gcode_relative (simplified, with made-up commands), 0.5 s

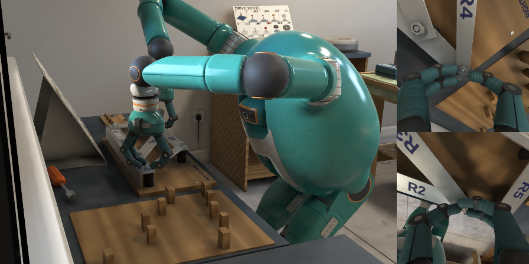R 388 -124 59, 0 0 -100, 41 -91 0, 0, tips 0 -11 130, 12 0 127, -12 13 132. L 520 173 57, 0 0 -100, -69 72 0, 17, tips 0 18 130, 12 -17 131, -12 -16 131. Base. Camera 830 1262 504, -36 -88 -30, -93 37 1

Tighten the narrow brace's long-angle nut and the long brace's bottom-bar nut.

T1 G91 G1 X0.5 Y-1.0 Z0.2 A0.0 B-0.1 C-17.3 S5.6
T1 M100 (thumb) 0.0 -12.8 6.8
T1 M100 (index) 0.0 4.1 0.7
T1 M100 (middle) 0.0 15.7 7.0
T2 G91 G1 X0.0 Y0.0 Z0.0 A0.0 B0.0 C0.0 S16.7
